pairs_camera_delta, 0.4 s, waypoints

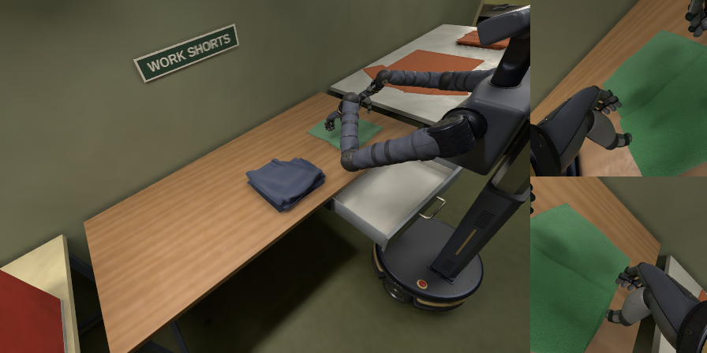R 564 -382 1418, 23 75 61, -64 -36 68, 55, tips 15 12 125, 21 82 126, 4 82 126, -13 82 122, -28 84 109. L 392 -254 1325, 22 76 61, 53 43 -73, 56, tips 15 -11 125, 21 -82 125, 4 -82 126, -12 -82 122, -27 -84 109. Base. Camera 1013, -16 -71 -69

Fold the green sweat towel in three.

R: position x=-32 y=-48 z=+3 rotation rx=+4.4 ry=-4.2 rz=+1.8 grip=+1 thumb thumb_x=+0 thumb_y=+0 thumb_z=+0 index index_x=+0 index_y=+0 index_z=-1 middle middle_x=+0 middle_y=+0 middle_z=+0 ring ring_x=+0 ring_y=+0 ring_z=+0 little little_x=+1 little_y=+0 little_z=+1 | L: position x=-37 y=-52 z=+8 rotation rx=+5.2 ry=-2.3 rz=+2.6 grip=+1 thumb thumb_x=+0 thumb_y=+0 thumb_z=+0 index index_x=+0 index_y=+0 index_z=+0 middle middle_x=+0 middle_y=+0 middle_z=+0 ring ring_x=+0 ring_y=+0 ring_z=+0 little little_x=+0 little_y=+0 little_z=+0 | base forward=+0 left=+0 turn_left=+0.0
